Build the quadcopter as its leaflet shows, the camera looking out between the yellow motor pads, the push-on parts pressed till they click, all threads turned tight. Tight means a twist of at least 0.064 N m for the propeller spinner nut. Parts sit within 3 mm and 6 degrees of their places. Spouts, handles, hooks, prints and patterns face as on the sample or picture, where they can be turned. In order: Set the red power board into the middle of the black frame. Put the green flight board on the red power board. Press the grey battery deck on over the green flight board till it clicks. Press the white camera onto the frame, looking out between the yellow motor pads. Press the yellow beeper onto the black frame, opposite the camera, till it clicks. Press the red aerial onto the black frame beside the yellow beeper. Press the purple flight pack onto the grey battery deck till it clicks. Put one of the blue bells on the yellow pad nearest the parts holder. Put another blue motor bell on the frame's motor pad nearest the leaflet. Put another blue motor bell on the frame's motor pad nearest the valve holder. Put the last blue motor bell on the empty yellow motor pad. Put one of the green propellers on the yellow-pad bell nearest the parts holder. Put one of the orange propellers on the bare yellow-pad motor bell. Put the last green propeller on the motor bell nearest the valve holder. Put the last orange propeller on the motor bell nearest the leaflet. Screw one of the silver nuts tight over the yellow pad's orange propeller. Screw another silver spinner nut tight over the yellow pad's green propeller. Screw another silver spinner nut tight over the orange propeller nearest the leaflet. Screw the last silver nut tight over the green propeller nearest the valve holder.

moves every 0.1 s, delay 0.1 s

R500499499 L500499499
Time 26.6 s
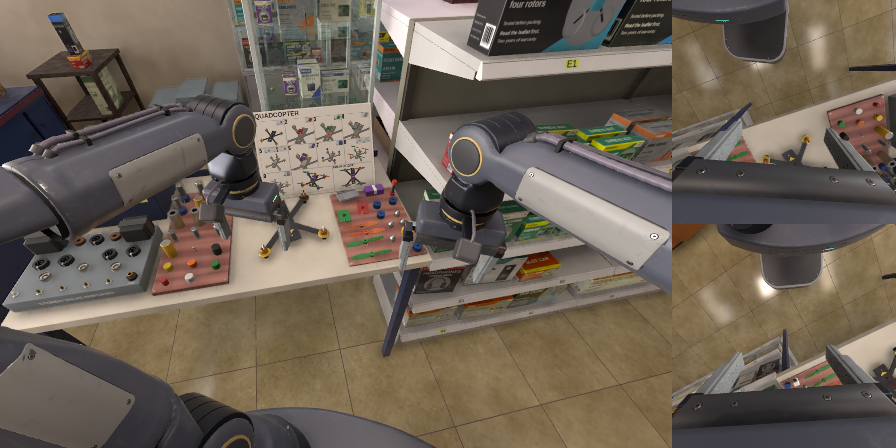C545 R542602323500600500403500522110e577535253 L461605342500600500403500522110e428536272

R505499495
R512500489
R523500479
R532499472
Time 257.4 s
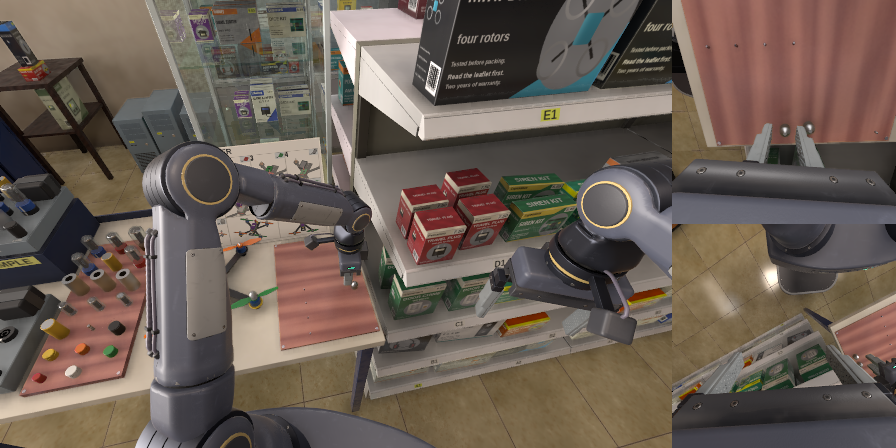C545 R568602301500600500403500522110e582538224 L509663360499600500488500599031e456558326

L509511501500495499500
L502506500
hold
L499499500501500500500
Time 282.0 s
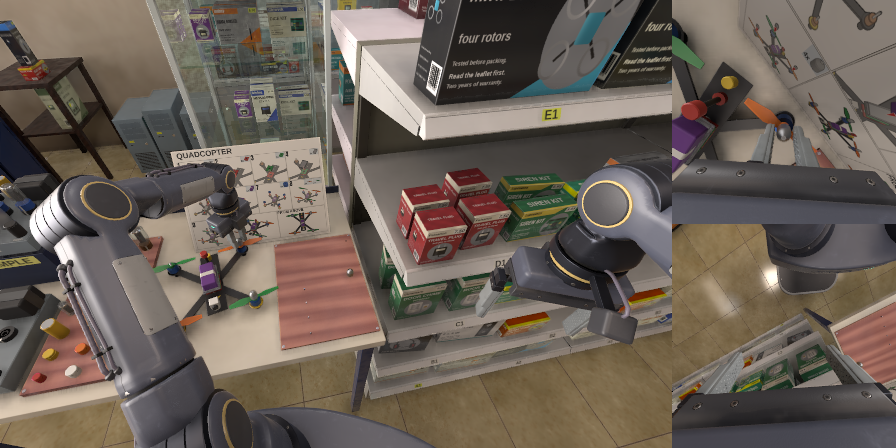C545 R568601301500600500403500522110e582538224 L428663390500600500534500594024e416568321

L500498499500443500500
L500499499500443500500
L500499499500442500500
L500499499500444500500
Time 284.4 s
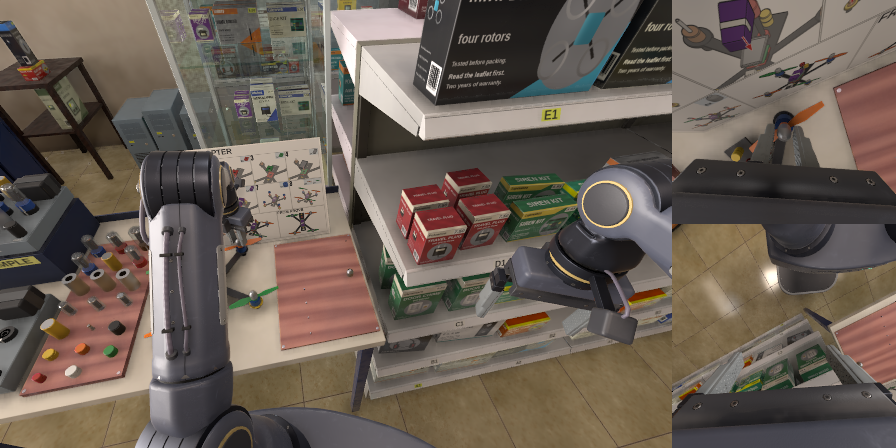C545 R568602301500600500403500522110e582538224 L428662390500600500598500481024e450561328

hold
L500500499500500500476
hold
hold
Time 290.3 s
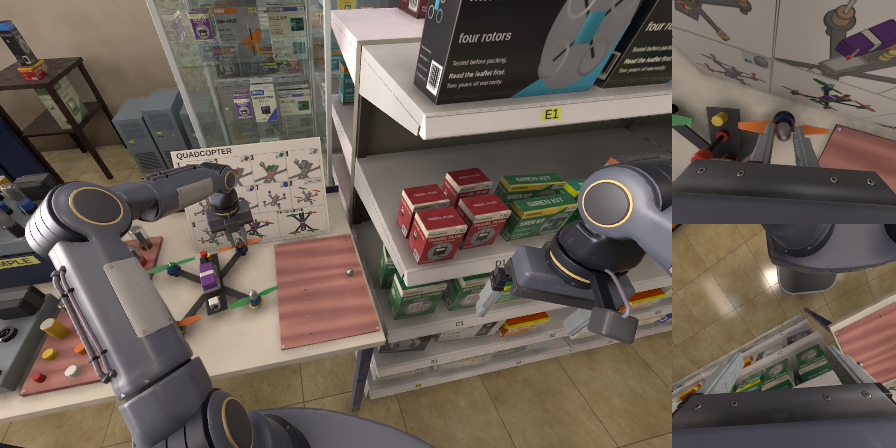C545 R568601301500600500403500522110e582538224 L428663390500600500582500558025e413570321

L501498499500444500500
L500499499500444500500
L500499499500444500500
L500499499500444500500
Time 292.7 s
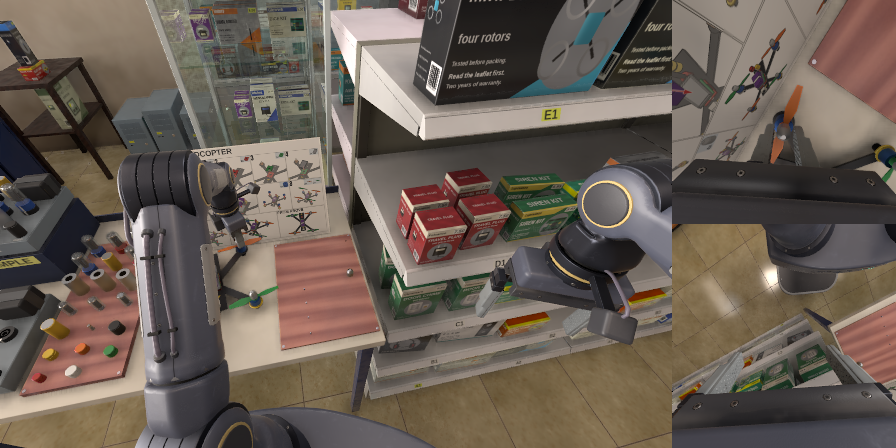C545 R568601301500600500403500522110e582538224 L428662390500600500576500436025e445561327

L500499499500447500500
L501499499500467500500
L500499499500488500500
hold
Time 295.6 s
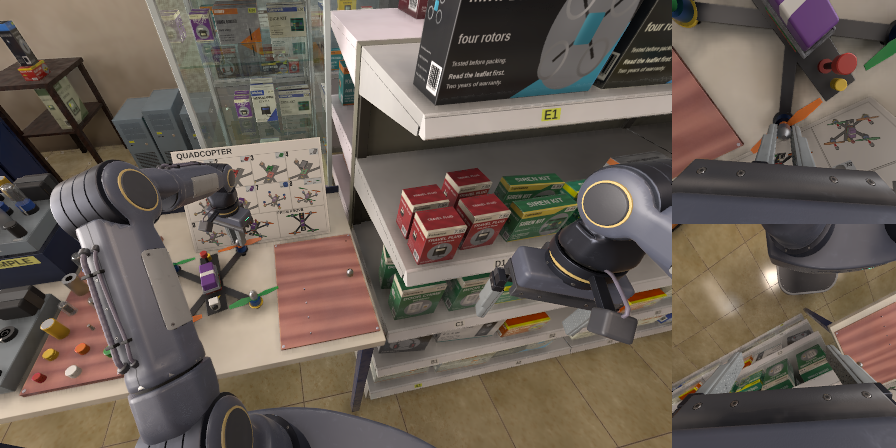C545 R568601301500600500403500522110e582538224 L428662390500600500420500561018e424564323

L501499499500555500500
L501500499500555500500
L501500499500554500500
L501499499500547500500
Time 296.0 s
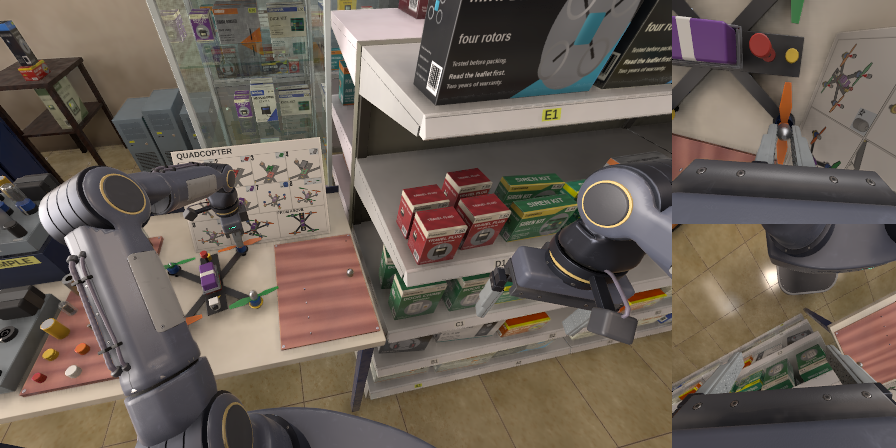C545 R568601301500600500403500522110e582538224 L428662390500600500478500598018e419566322

L501499499500537500500
L501499499500528500500
L500499499500522500500
L500499499500516500500
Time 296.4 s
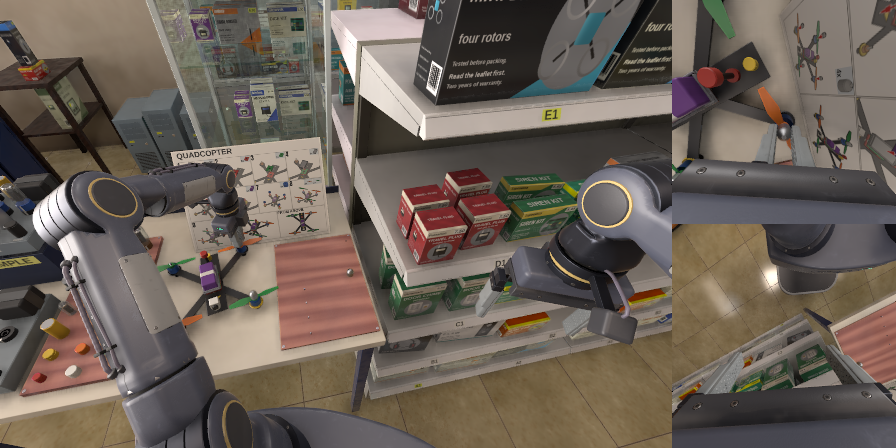C545 R568601301500600500403500522110e582538224 L428662390500600500522500597018e417568321

L500499499500511500500
L500499499500506500500
L500499499500503500500
hold
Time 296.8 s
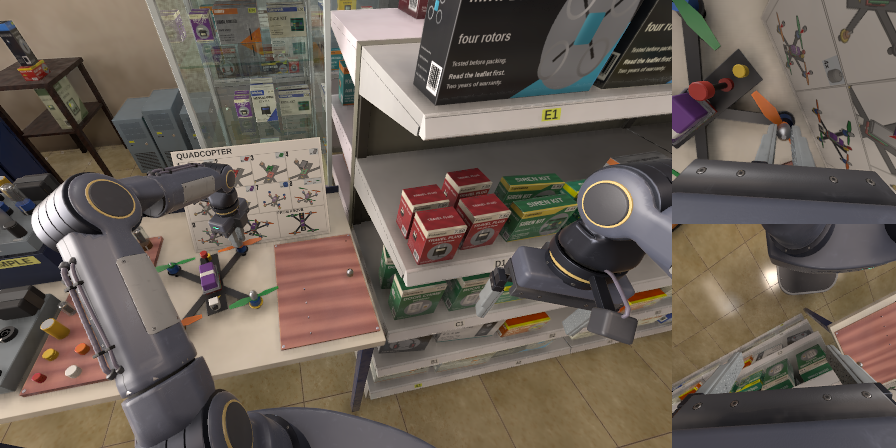C545 R568601301500600500403500522110e582538224 L428662390500600500532500595018e416568321

hold
L500499499500501500510
hold
hold
hold
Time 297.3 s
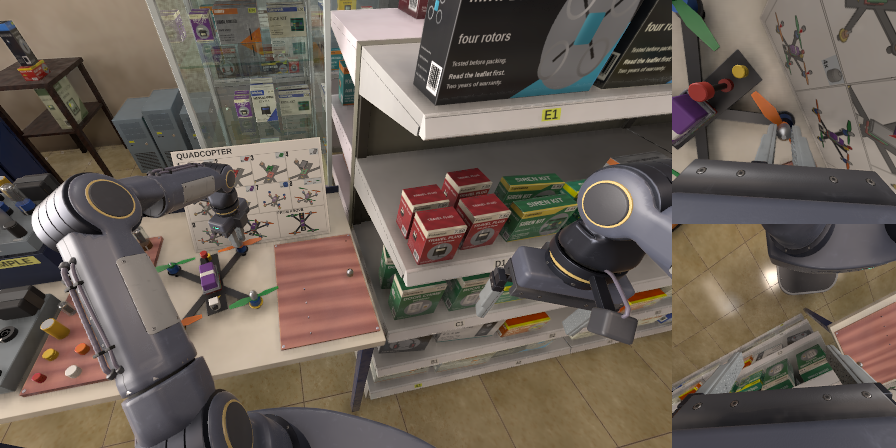C545 R568601301500600500403500522110e582538224 L428662390500600500532500595028e416568321

hold
hold
L502489499
L505480498500499500503
L517477495501496500500
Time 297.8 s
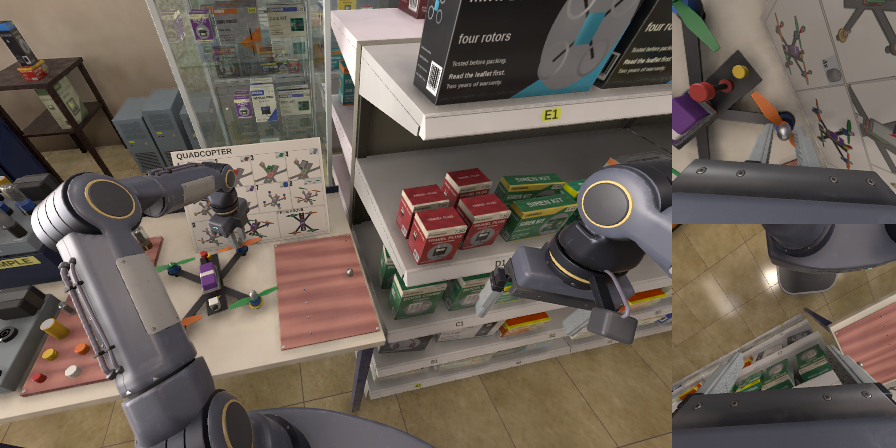C545 R568601301500600500403500522110e582538224 L429660390500600500533500595028e417566320

L531481491500492500500
L546489488500490500500
L557495486500488500500e518490502
L561501484500488500500
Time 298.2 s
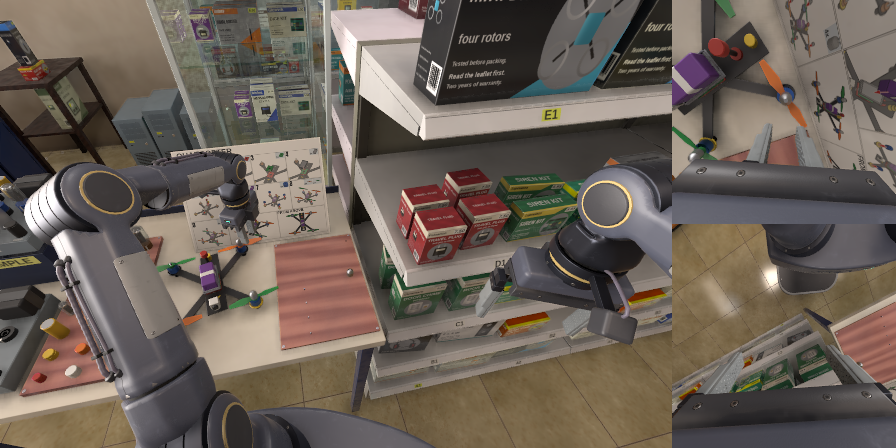C545 R568602301500600500403500522110e582538224 L447654386500600500519500598031e423561319

L563504484500488500500
L565506484500488500500
L564506484500487500500
L563507483500487500500
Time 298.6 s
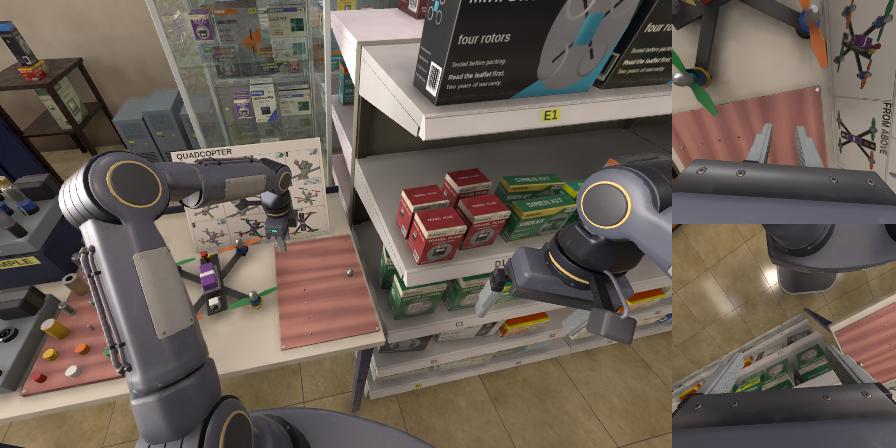C545 R568602301500600500403500522110e582538224 L470656381500600500504500600031e435559323

L563507483500487499500
L559509485500488499500
L555511486500488500500
L546513488500489500500
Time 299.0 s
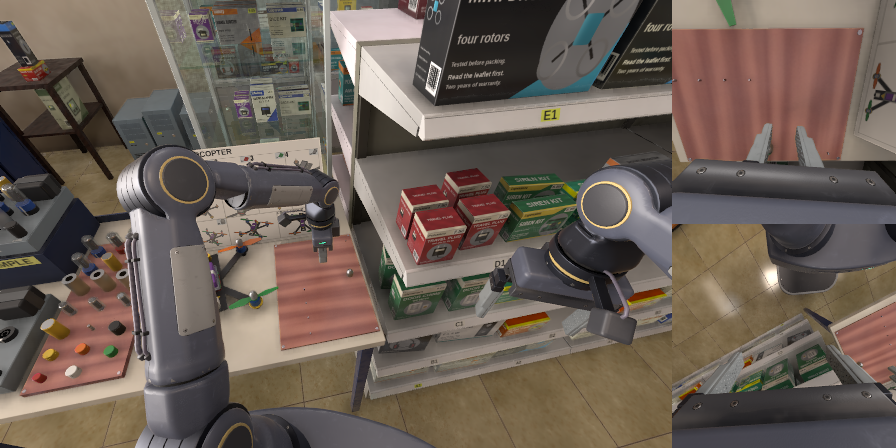C545 R568602301500600500403500522110e582538224 L496660374500600500485500599031e450561328

L535514491500491500500
L520513495500494499500
L509510497500497499500
L502505499
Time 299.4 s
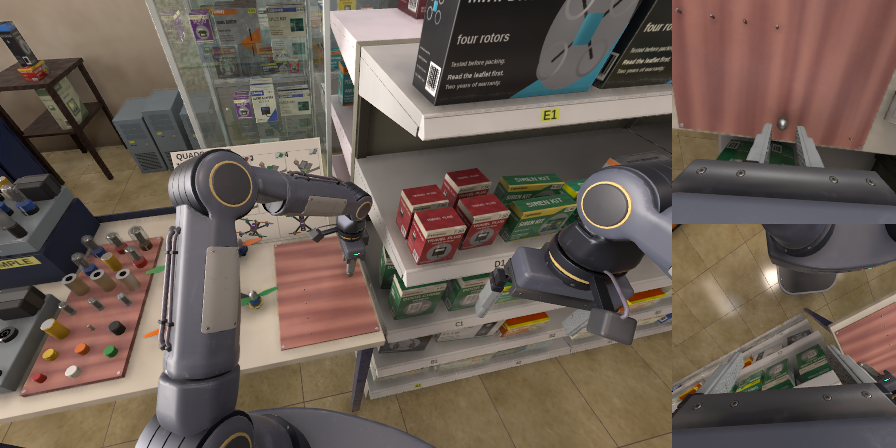C545 R568602301500600500403500522110e582538224 L508665371500600500474500597031e458564330

hold
hold
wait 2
L499506499
L500513499
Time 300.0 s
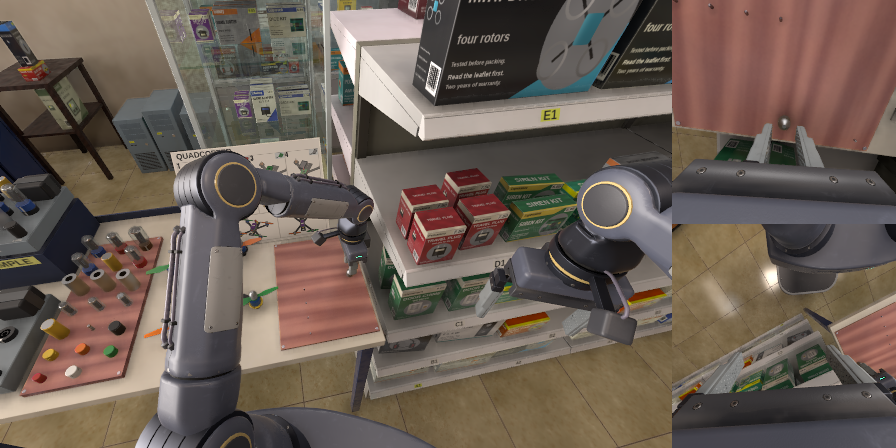C545 R568602301500600500403500522110e582538224 L509667371500600500474500596031e458564331

L499516499
L499513499
L499510499
L500506499
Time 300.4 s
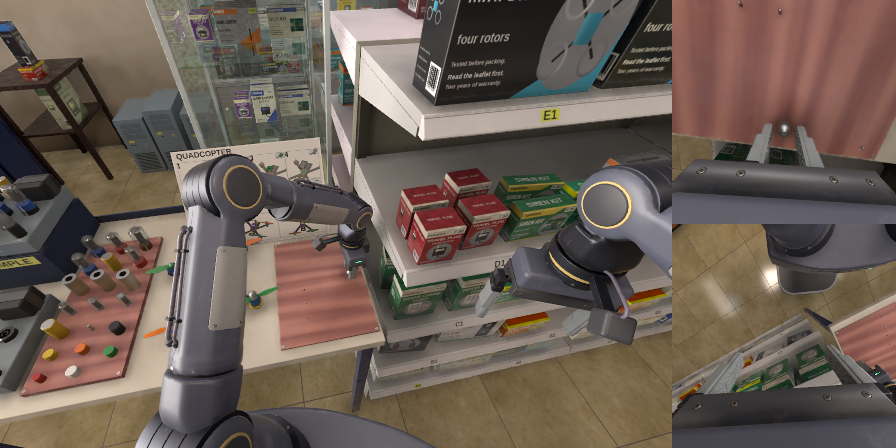C545 R568602301500600500403500522110e582538224 L509673371500600500474500596031e459567333

hold
hold
L500499499500500500469
hold
hold
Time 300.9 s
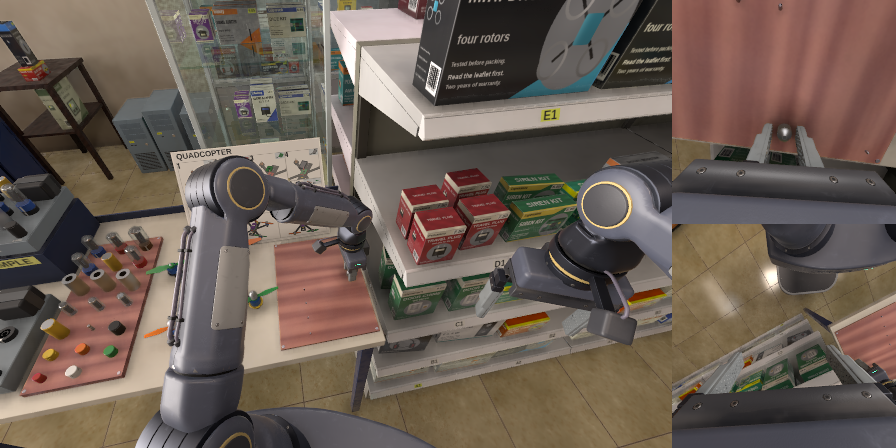C545 R568602301500600500403500522110e582538224 L509674371500600500474500596031e460567333

hold
hold
hold
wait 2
L497488499500499500500
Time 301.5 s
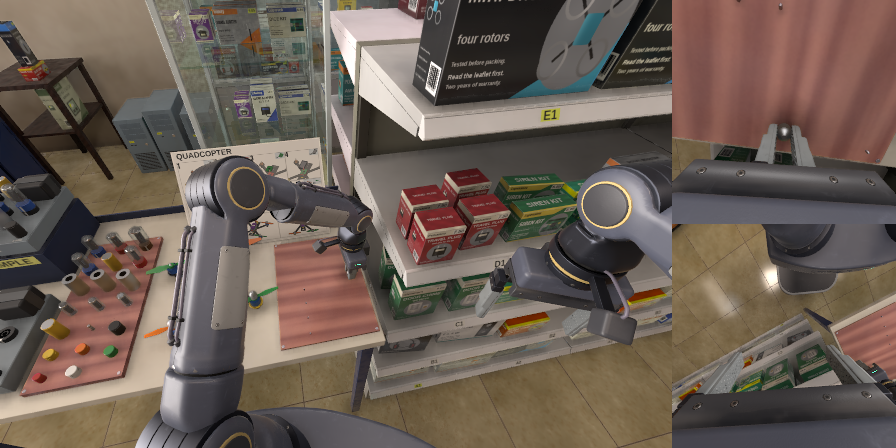C545 R568602301500600500403500522110e582538224 L509674371500600500474500596018e460567333

L491476499500497500500
L476470499501489500500
L459471500500481500500e471479482
L445476500500475500500e465480480
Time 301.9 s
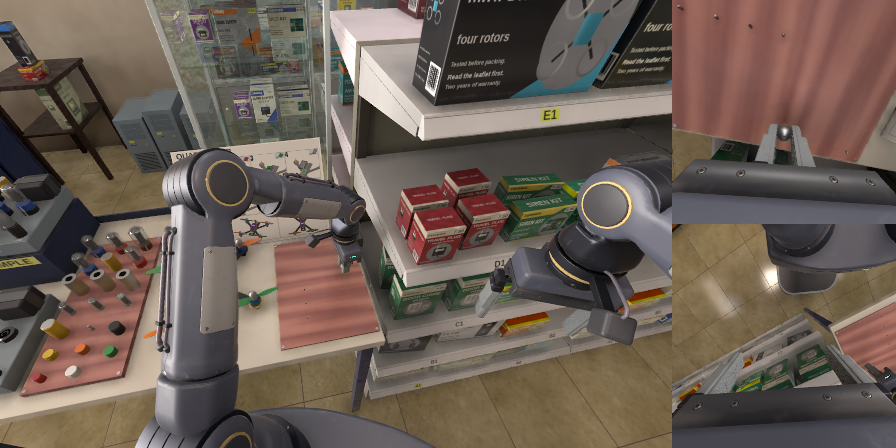C545 R568602301500600500403500522110e582538224 L499663371500600501459500591018e452560327

L437481500500472500500
L434487499500471500500
L434489499500471500500
L435491499499472500500
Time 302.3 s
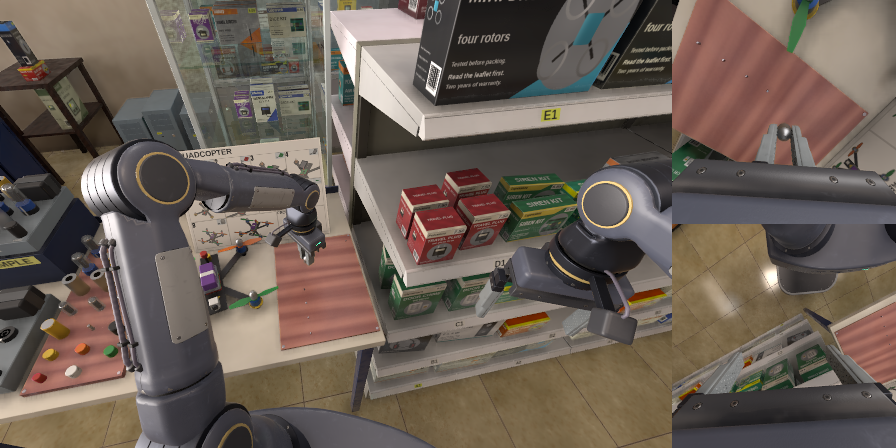C545 R568602301500600500403500522110e582538224 L473657371500600501426500567018e439552317

L434491500499472500500
L435491500500473500500
L434490500500472501500
L435491499500472501500
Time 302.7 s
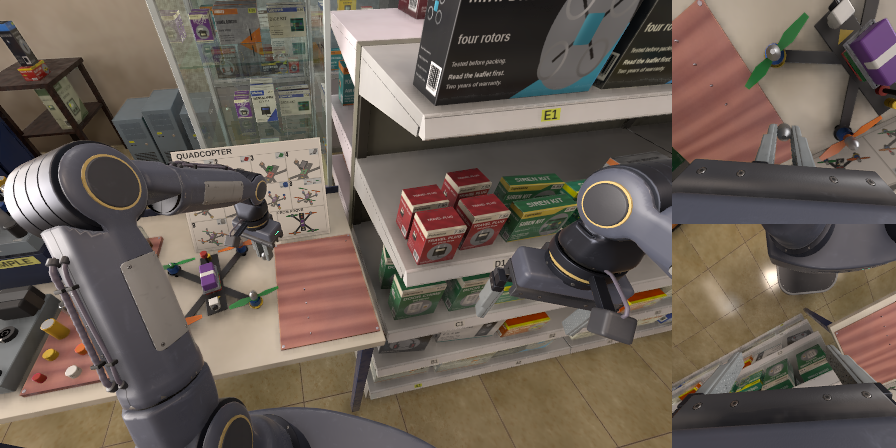C545 R568602301500600500403500522110e582538224 L442653371500600500404500527018e430549309

L433491499500471500500
L433491500500471500500
L435491500500472500500
L435492500500472501500
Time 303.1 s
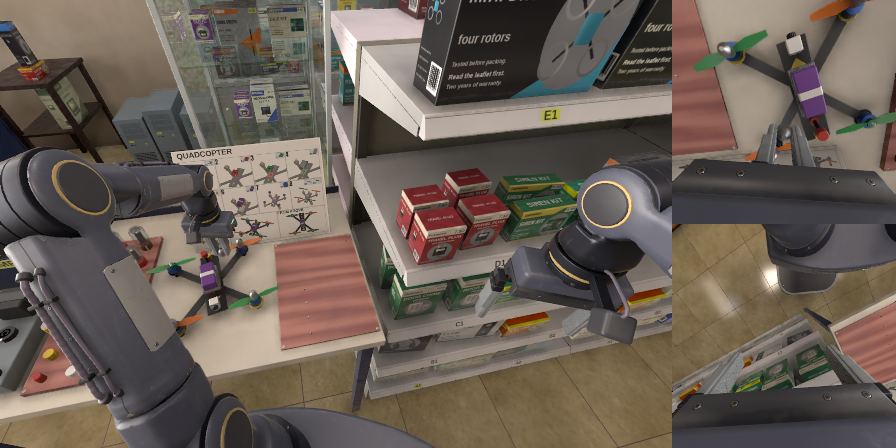C545 R568602301500600500403500522110e582538224 L417650372501600500401501490018e424549305

L437495499500473501500
L439502499500475501500
L445509499500478500500
L458517499500482500500
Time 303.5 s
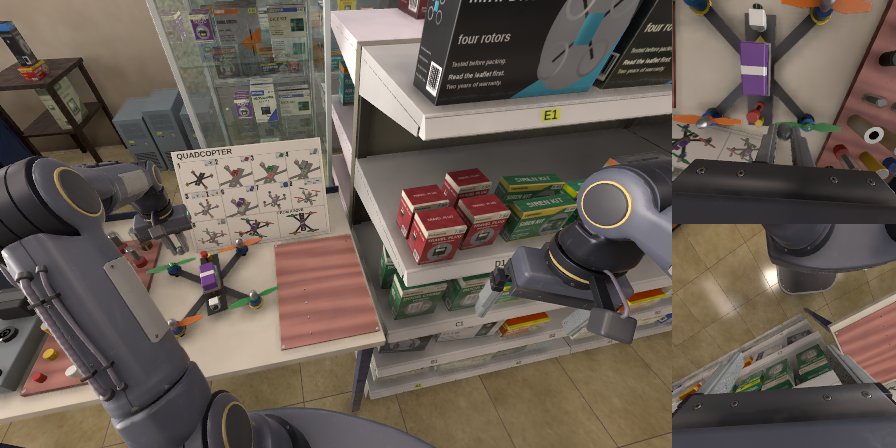C545 R568602301500600500403500522110e582538224 L392650371500600500411500455018e418554308

L474523499501488500500
L488520500501494501500
L496514499
L501506499
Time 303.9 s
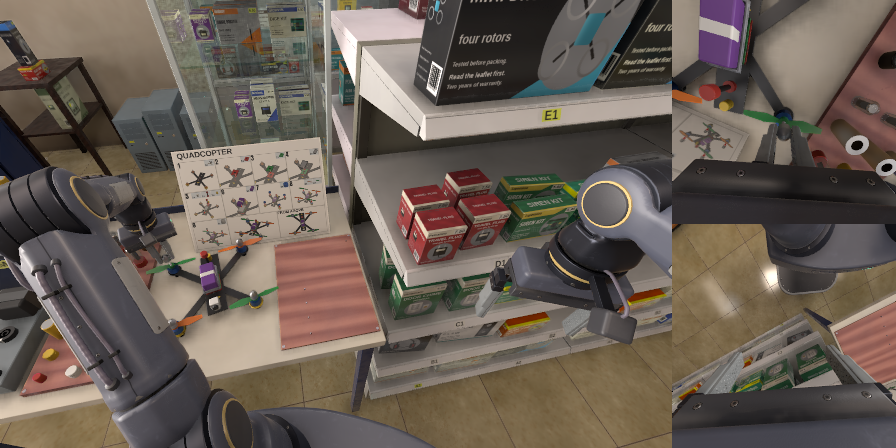C545 R568602301500600500403500522110e583538224 L384659372500600500417500444018e415559312

hold
hold
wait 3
L501498499
hold
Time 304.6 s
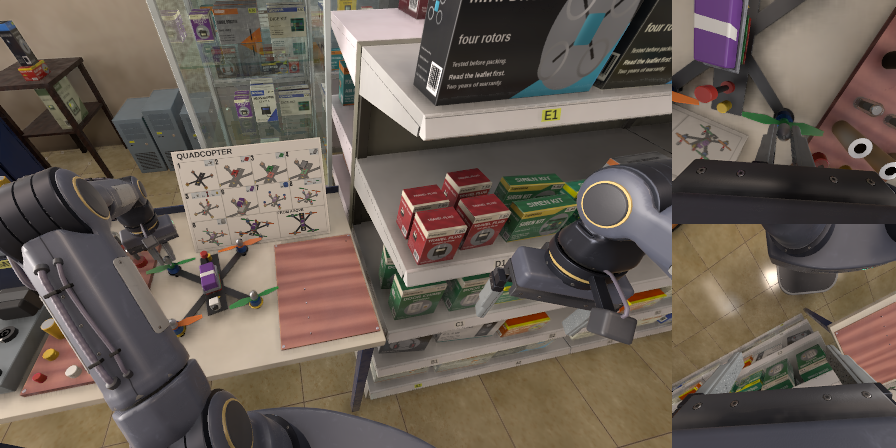C545 R568602301500600500403500522110e582538224 L385659372500600500417500445018e415559312

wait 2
L500500499
L500503499
L500504499
L501504499
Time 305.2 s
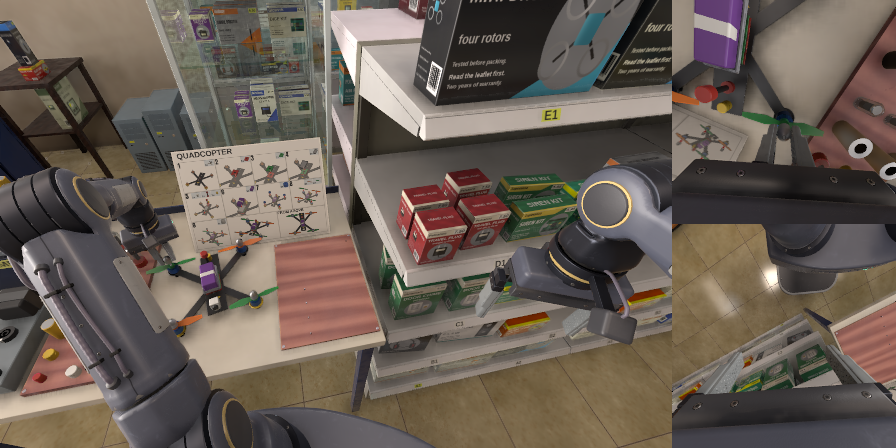C545 R568602301500600500403500522110e582538224 L385660372500600500417500445018e415560313

L501504499
L501504499
L500503499
hold
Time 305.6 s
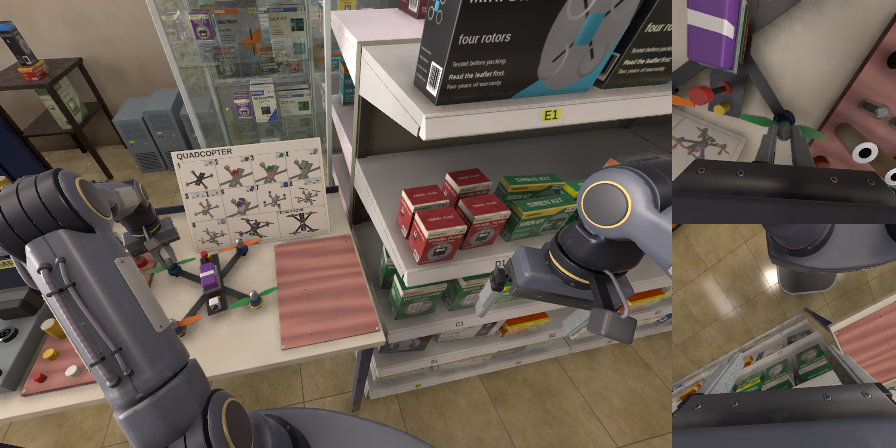C545 R568602301500600500403500522110e582538224 L385662372500600500417500445018e415561313

hold
L500500499500520500500
L500500499500541500500
L500500499500550500500
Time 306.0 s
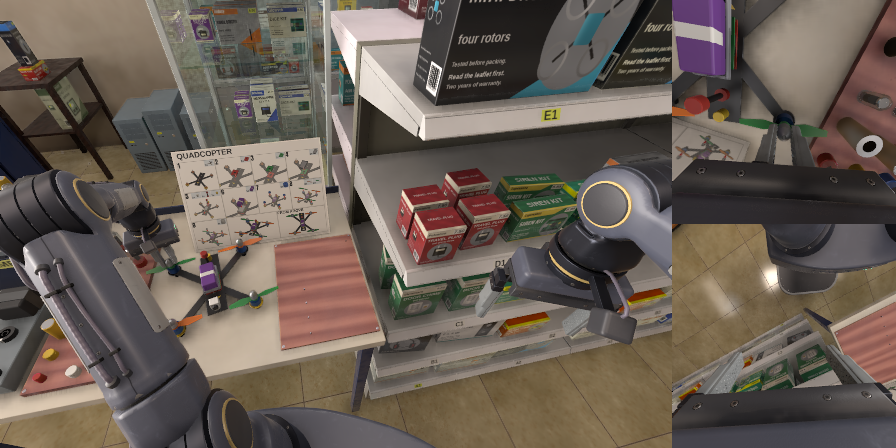C545 R568602301500600500403500522110e582538224 L385662372500600500402500479018e413561312

L500500499500551500500
L500500499500552500500
L500500499500552500500
L500500499500552500500e488504493
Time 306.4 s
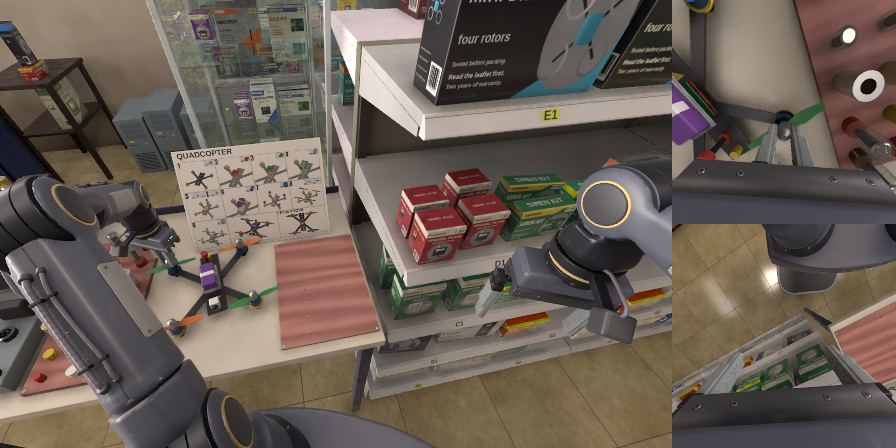C545 R568602301500600500403500522110e582538224 L385662372500600500409500542018e410562310

L500500499500551500500
L500500499500552500500
L499500499500549500500
L499500499500537500500
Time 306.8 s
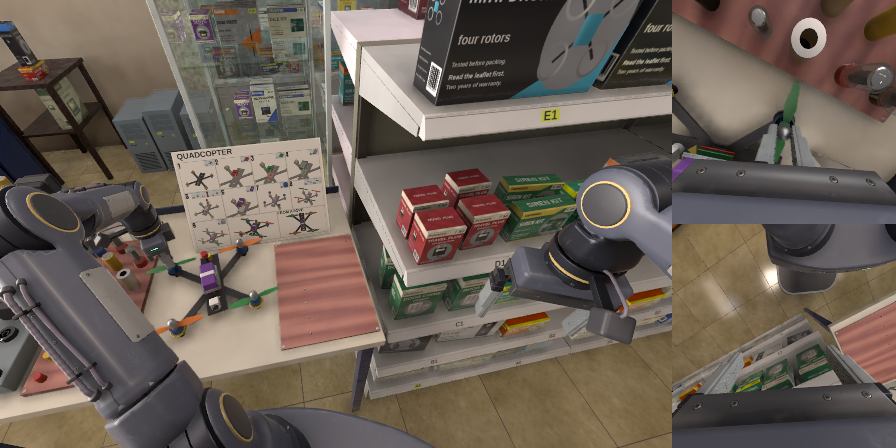C545 R568602301500600500403500522110e582538225 L385662372500600500461500592018e405564308

L499500499501525500500
L499500499501518500500
L499500499500517501500
L499500499500517501500
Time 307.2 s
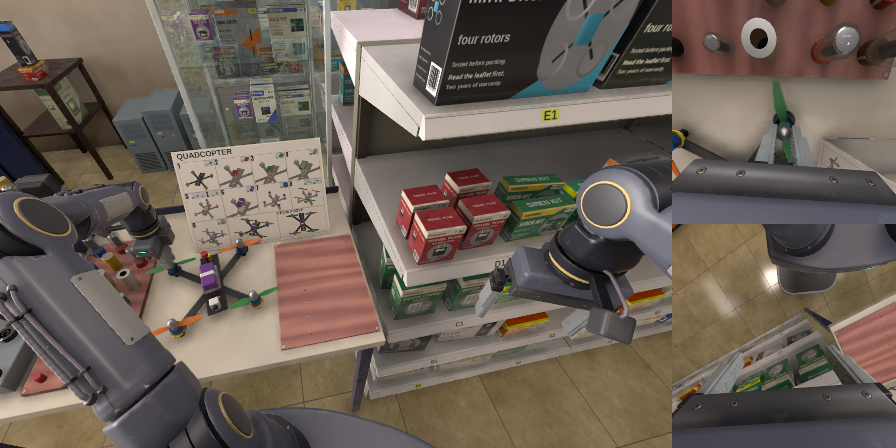C545 R568602301500600500403500522110e582538224 L385662372500600500495500600018e404564307

L499500499500518500500
L499500499500530500500
L499500499501543500500
L499500499501549500500
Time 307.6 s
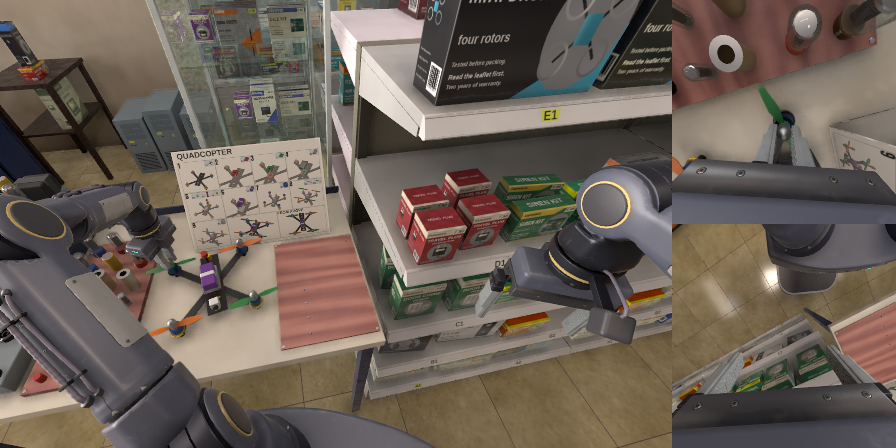C545 R568602301500600500403500522110e582538224 L385662371500600500535500594018e402565305

L499500500500547501510
L499500500500530501507
L499500500501512500500
hold
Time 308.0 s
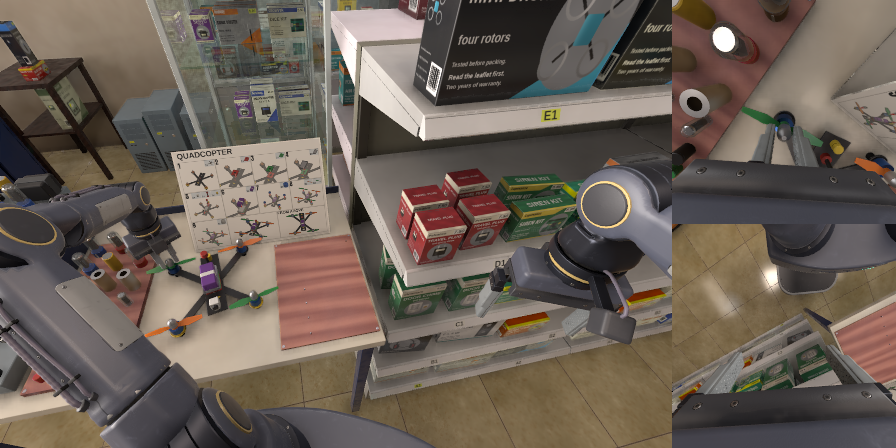C545 R568602301500600500403500522110e583538224 L384663372500600500572500569028e400567304

hold
hold
hold
hold
L501499499500477500500
